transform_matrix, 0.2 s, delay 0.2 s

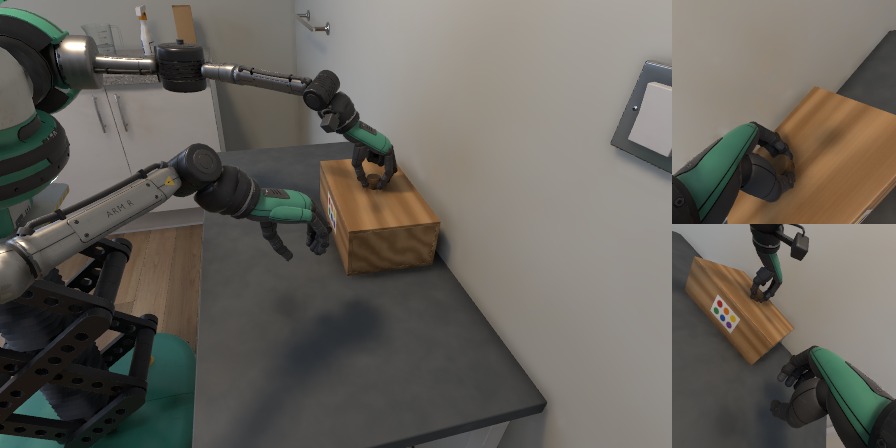R 522 -236 918, 20 -1 -98, 95 24 20, 28, tips 15 26 125, 21 68 125, 4 68 125, -12 69 122, -28 70 110. L 719 -28 906, 4 2 -100, -96 27 -3, 15, tips 14 -32 123, 23 -61 125, 6 -63 125, -10 -43 56, -22 -42 51. Base. Camera 452 -741 1312, 21 80 -56, 97 -24 2
right matrix: -0.234 0.950 0.205 0.522 0.971 0.240 -0.006 -0.236 -0.055 0.197 -0.979 0.918; gripper: 0.028; thumb: 0.015 0.026 0.125; index: 0.021 0.068 0.125; middle: 0.004 0.068 0.125; ring: -0.012 0.069 0.122; little: -0.028 0.070 0.110
left matrix: -0.270 -0.962 0.041 0.719 -0.962 0.271 0.021 -0.028 -0.031 -0.033 -0.999 0.906; gripper: 0.015; thumb: 0.014 -0.032 0.123; index: 0.023 -0.061 0.125; middle: 0.006 -0.063 0.125; ring: -0.010 -0.043 0.056; little: -0.022 -0.042 0.051
base: 0.000 0.000 0.000

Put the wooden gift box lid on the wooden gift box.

right matrix: -0.234 0.950 0.204 0.523 0.971 0.241 -0.006 -0.236 -0.055 0.197 -0.979 0.918; gripper: 0.065; thumb: 0.015 0.004 0.125; index: 0.021 0.089 0.126; middle: 0.004 0.089 0.125; ring: -0.012 0.087 0.122; little: -0.027 0.090 0.109
left matrix: -0.270 -0.962 0.041 0.720 -0.962 0.271 0.022 -0.027 -0.033 -0.034 -0.999 0.907; gripper: 0.018; thumb: 0.014 -0.031 0.123; index: 0.024 -0.063 0.125; middle: 0.006 -0.065 0.125
